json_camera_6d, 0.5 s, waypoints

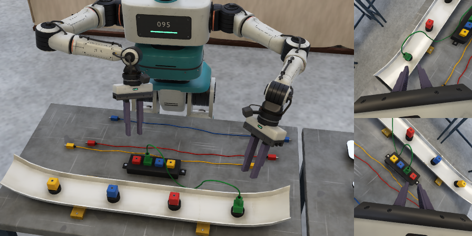R -148 46 1579, 0 97 24, -90 10 -41, 30. L 224 162 1406, -25 90 35, -54 -43 73, 30. Base. Camera 1192, -2 -75 -66
{"right": {"position": [-0.148, 0.046, 1.579], "rotation": [0.426, 0.217, -0.878, -0.905, 0.101, -0.413], "gripper": 0.030}, "left": {"position": [0.224, 0.162, 1.406], "rotation": [-0.804, 0.007, -0.594, -0.539, -0.429, 0.725], "gripper": 0.030}, "base": [0.000, 0.000, 0.000]}

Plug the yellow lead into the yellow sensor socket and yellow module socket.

{"right": {"position": [-0.254, 0.029, 1.594], "rotation": [0.728, 0.515, -0.452, -0.641, 0.276, -0.716], "gripper": 0.030}, "left": {"position": [0.220, 0.115, 1.469], "rotation": [-0.959, 0.257, -0.116, -0.230, -0.477, 0.848], "gripper": 0.030}, "base": [0.000, 0.000, 0.000]}
